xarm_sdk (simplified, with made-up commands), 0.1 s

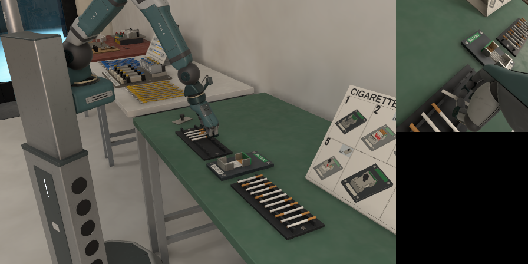R 280 -418 49, 28 37 -89, -20 -88 -43, 0, tips 18 37 106, 19 53 108, 7 44 69. Base. Camera -686 -1253 590, 68 62 -38, 66 -75 -6
arm.set_servo_cartesian([279.5, -417.9, 49.0, -154.1, -9.8, -17.3])
arm.set_gripper_position(0)
arm.move_thumb(17.7, 36.9, 106.5)
arm.move_index(19.0, 52.8, 108.5)
arm.move_middle(6.7, 43.6, 68.5)
base.move(0.0, 0.0, 0.0)

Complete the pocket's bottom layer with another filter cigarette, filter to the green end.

arm.set_servo_cartesian([271.1, -437.4, 50.8, -153.6, -4.1, 0.7])
arm.move_thumb(17.8, 39.4, 105.3)
arm.move_index(19.7, 50.6, 107.3)
arm.move_middle(6.6, 43.6, 68.8)
base.move(0.1, 0.0, 0.0)
